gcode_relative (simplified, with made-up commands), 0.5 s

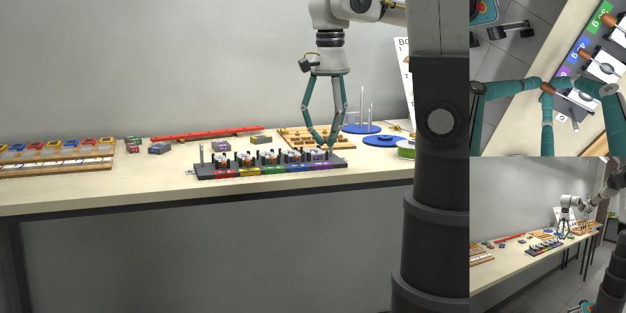R 336 -266 72, 0 1 -100, 76 -64 0, 12, tips 0 -15 199, 10 5 200, -10 5 201. Base. Camera -183 697 342, 61 -75 -27, -78 -63 -3

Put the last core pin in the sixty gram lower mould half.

G91 G1 X-2.6 Y2.9 Z-21.4 A-0.1 B0.2 C-0.1 S0.0
